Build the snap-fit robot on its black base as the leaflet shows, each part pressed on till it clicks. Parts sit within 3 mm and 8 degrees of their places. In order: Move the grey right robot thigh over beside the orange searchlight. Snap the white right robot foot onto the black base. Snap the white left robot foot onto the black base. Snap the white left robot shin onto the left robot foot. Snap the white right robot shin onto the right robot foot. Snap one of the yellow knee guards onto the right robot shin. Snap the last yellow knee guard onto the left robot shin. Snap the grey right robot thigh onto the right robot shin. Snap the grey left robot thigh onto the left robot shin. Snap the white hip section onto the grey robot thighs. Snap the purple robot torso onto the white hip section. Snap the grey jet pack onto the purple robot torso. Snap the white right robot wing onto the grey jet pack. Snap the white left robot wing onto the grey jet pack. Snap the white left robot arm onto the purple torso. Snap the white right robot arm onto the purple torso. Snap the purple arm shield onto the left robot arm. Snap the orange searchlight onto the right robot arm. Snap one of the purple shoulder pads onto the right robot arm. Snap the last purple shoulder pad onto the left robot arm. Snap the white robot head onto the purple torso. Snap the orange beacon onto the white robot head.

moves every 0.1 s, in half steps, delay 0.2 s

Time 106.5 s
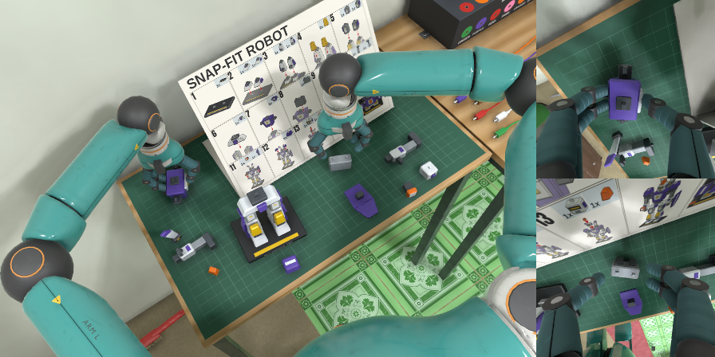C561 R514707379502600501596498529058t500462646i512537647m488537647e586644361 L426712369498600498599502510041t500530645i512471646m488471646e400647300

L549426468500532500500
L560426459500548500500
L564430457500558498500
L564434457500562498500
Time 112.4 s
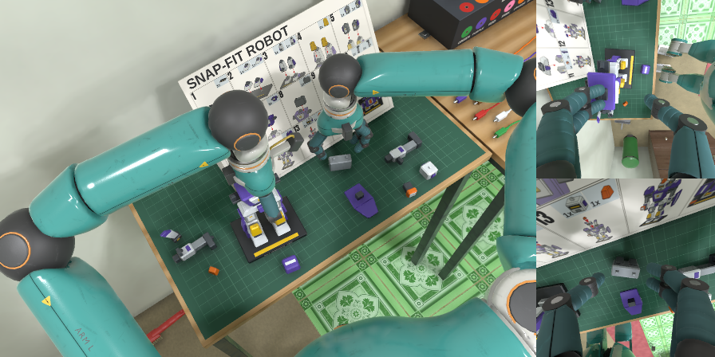C561 R514707379502600501596498529058t500462646i512537647m488537647e586644361 L479668334499600504543504410053t500535645i512464646m488464646e412624301

R498528500 L500478496i500504501
R500520498 L504468492i500500499m500500499
R500512500 L507462482i500498499m500497498
R500506500 L514458459
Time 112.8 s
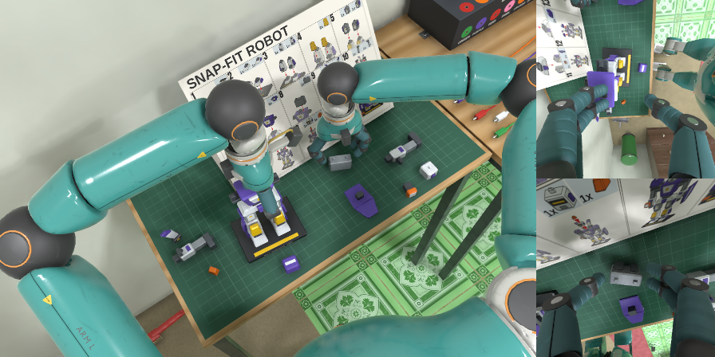C561 R514713380503600501596497529058t500462646i512537647m488537647e585646362 L479665334499600500542500409049t500535645i512468648m488469648e413623301

L521458441
L523464437e505468482
L521470443e507470484
R500502500 L518476455e505478488
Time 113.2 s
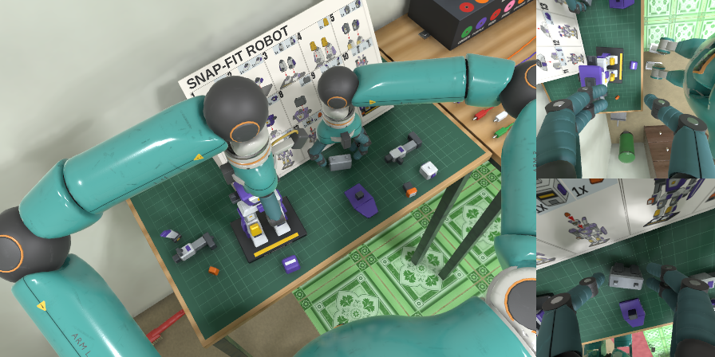C561 R514715379503600501596497529058t500462646i512537647m488537647e585646362 L482657326500600499542499409051t500535645i512467647m488467646e414618299

L513484469e504486492
L505492486
hold
L500500500
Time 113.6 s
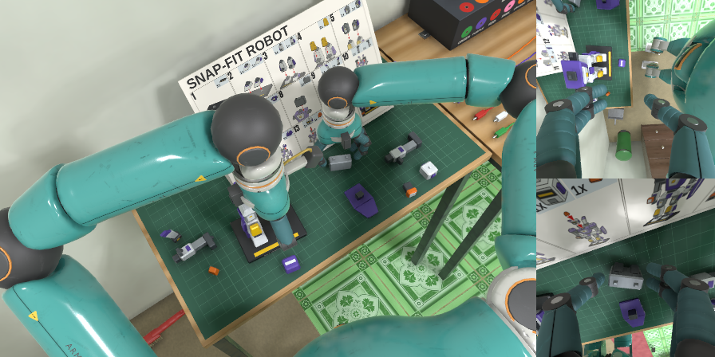C561 R514715379503600501596497529058t500462646i512537647m488537647e585646362 L485651316500600499542500409051t500535645i512466647m488466646e416613296

hold
Rt500504500i500496500m500496500
R500500500498498500500t500512500i500489500m500488500
Rt500504500i500497500m500497500
Rt500502500i500498500m500498500
Rt500501500i500499500m500499500
